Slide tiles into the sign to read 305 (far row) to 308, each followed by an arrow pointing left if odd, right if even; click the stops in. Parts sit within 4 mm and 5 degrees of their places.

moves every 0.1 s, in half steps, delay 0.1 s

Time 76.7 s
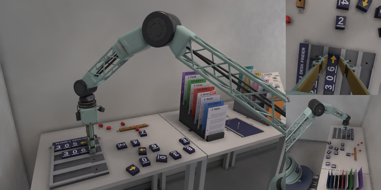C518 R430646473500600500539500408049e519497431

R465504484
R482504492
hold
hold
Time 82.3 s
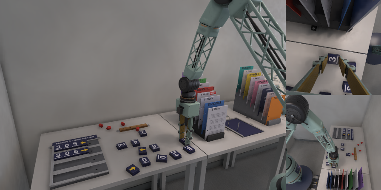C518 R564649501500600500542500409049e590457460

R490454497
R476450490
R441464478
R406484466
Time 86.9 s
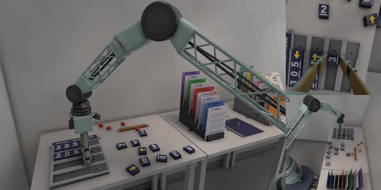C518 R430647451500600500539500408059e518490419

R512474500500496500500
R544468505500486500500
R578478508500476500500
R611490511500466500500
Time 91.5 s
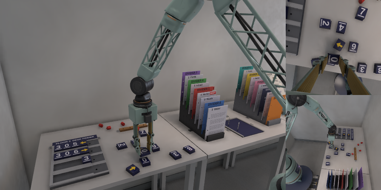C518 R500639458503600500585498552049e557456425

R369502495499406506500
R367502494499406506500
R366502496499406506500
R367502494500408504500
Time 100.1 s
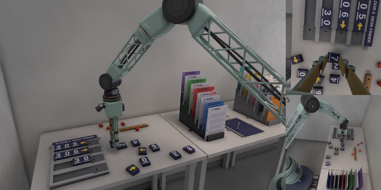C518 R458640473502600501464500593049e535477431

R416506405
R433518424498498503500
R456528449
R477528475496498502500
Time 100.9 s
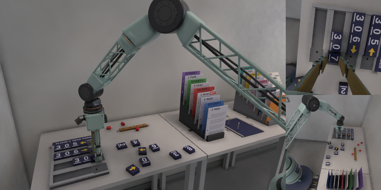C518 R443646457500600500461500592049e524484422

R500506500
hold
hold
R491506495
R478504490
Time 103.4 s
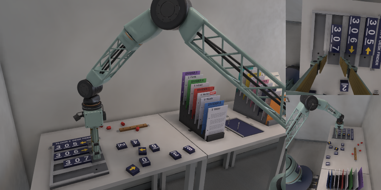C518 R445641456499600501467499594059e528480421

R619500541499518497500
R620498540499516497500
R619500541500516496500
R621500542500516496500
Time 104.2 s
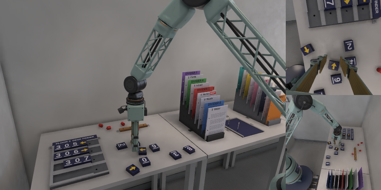C518 R493642473498600500489499599059e553463434

R526516511500504496500
hold
hold
hold
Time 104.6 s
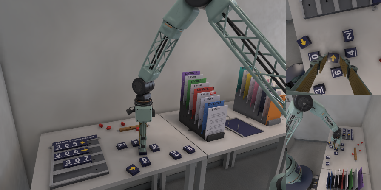C518 R501645476499600500493500600059e555463437

hold
R500510500
R500518500
R500524500
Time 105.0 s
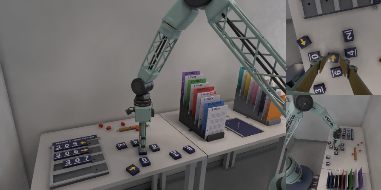C518 R501645476500600500493500600059e555463437

R501520498
R501514498
hold
hold
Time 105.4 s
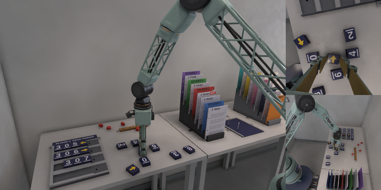C518 R501649476500600500493500600059e553466438

hold
R500500500500502500460
R500500500500502500460
R500500500500500500460
R500500500500498500460
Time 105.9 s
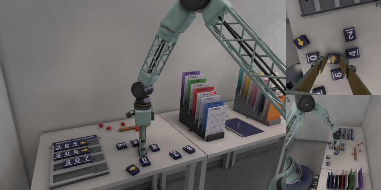C518 R501649476500600500494500600050e553466438

R500500500500500500490
R500500500500500500490
R500492500500500500490
R500478500
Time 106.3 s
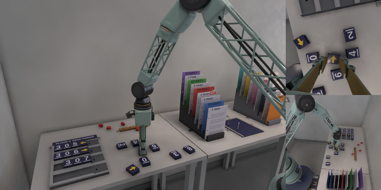C518 R501649476500600500493500600049e553465438

R492462498
R482452494500498500500
R455458486501492498500
R420474474500486500500
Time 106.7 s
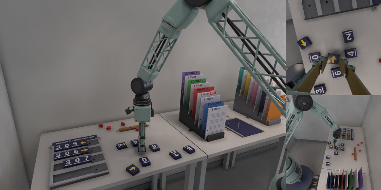C518 R499643475500600500493500600049e555462435

R389496464499482497500
R375502460500480500500
R370502457499480502500
R370502457500480504500
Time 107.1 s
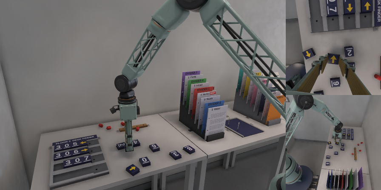C518 R480640469502600500481500598049e546467429

R370504457499478506500
R374506459500478504500
R390512466499482506500
R420526474500488504500
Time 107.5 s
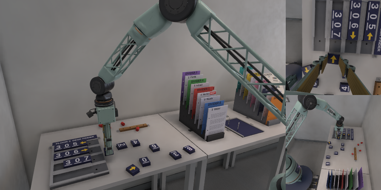C518 R450640459503600500465501594049e529480422

R453530485499492506500
R481528493
R497522501
R501516503
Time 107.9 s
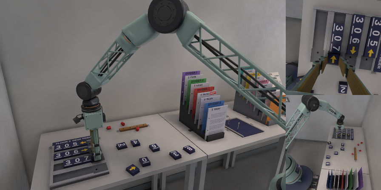C518 R442645456501600500460500592049e524484422

R502510501
R502506501
hold
hold
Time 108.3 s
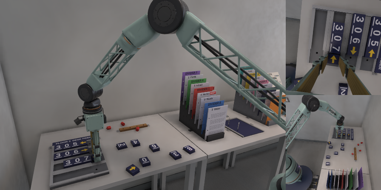C518 R442646456500600500461500592049e524485422

R490506497
R477506491500502500500
R457504482
R449506477
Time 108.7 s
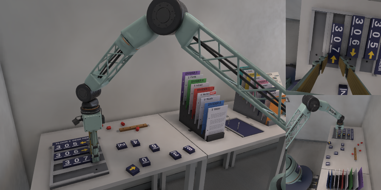C518 R439646455500600500461500592049e523486422

R452506479
R465506484
R482506492
hold
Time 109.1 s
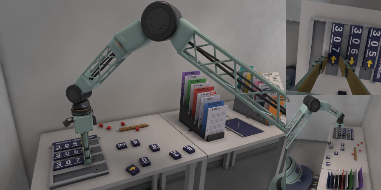C518 R430646451500600500461500592049e518490419

hold
R500506500500500500510
hold
hold
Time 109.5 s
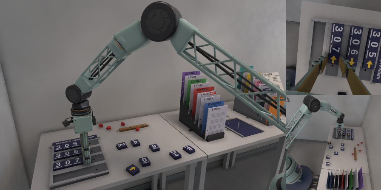C518 R430647451500600500461500592059e518491419

hold
R500502500
R502492501
R508478502
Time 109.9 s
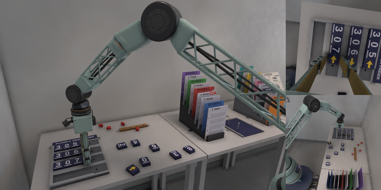C518 R430646451500600500461500592059e518490419

R531470506
R561474510500498500500
R596486514
R618494515500498500500
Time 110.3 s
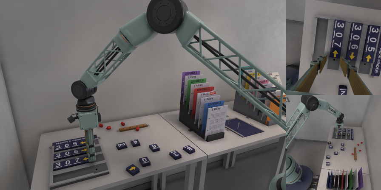C518 R441642453499600500460499592059e526481419

R629498517
R631498518499496497500
R631500518
R631500518499496495500
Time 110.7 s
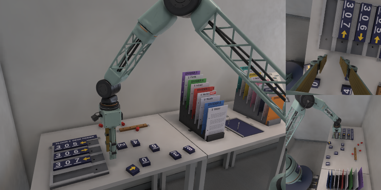C518 R468641456498600501458499591059e540468422

R631500518
R630498520499498495500
R631498518500498496500
R631500518500496496500
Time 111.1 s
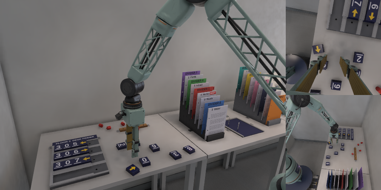C518 R491641460498600500457499590059e550461425

R629500517
R630500520499498495500
R630500520499498495500
R631502518499496495500
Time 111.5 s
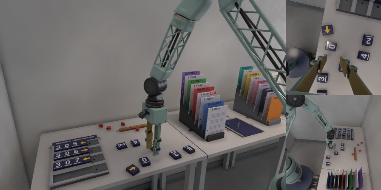C518 R521641464498600500455499589059e567452431

R623506516
R611512516501498494500
R578518513
R546520508
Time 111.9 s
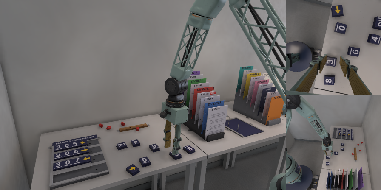C518 R542643467498600500454499589059e576449435

R517514503
R504506500
hold
hold
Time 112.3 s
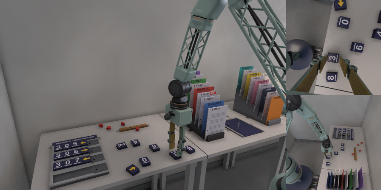C518 R545645467500600500454500589059e577450438

R500504500500498500500
R500508500
R502516501
R500520500
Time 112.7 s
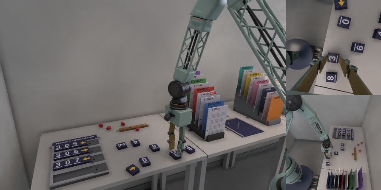C518 R545646467500600500453500588059e576451438

R500520500
R501514498
hold
hold
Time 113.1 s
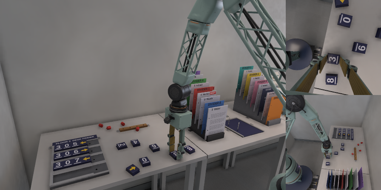C518 R546650467500600500453500588059e573453440

hold
R499500502500500500460
R499500502500500500460
R500500500500500500460
R500500500500500500460
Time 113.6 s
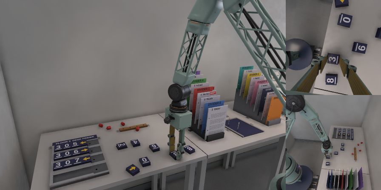C518 R545649467500600500453500588049e573453440

R500500500500500500490
R500500500500500500490
R500492500500500500490
R500480500
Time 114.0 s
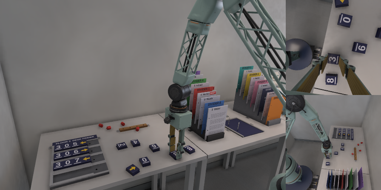C518 R545649467500600500453500588049e574453440

R497464498500504500500
R489452496500510500500
R471456490498528499500
R449474484498550499500
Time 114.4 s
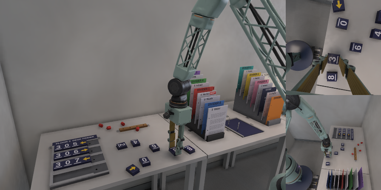C518 R543640466499600500461499592049e578448434

R429494479498566499500
R424500476500570500500
R424502476501570503500
R425502477501572503500
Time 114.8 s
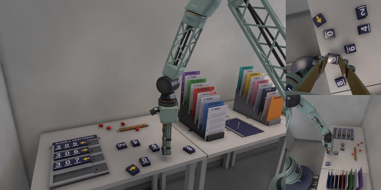C518 R528640462501600501508499600049e570450429

R424500476498574503500
R422500475498574503500
R424502476500574504500
R422502475501574503500
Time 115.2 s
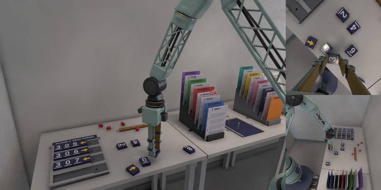C518 R515640458501600500552499585049e564452426

R424500476501574503500
R422500475500574504500
R424502476498574503500
R422500475498576503500
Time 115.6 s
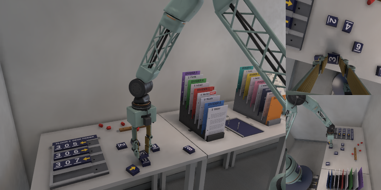C518 R499640453501600501588498547049e555456422

R422500475499576502500
R422500475501576503500
R419500476501576503500
R419500476501578503500
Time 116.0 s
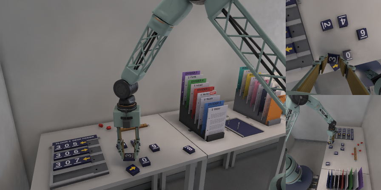C518 R481640447502600500599498487049e545462417

R419502476500578504500
R420500474500576504500
R419502476500576504500
R419504476501578503500
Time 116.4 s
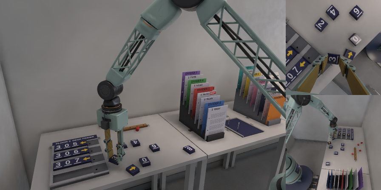C518 R466640443501600500582499442049e539466415

R422508475501578503500
R435518481501562503500
R455526486501544503500
R476528493500522504500
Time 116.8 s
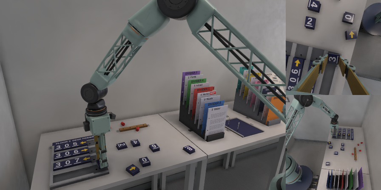C518 R451643438502600500542499409049e528475411

R494522499500508504500
R502518501
R502514501
R500508500
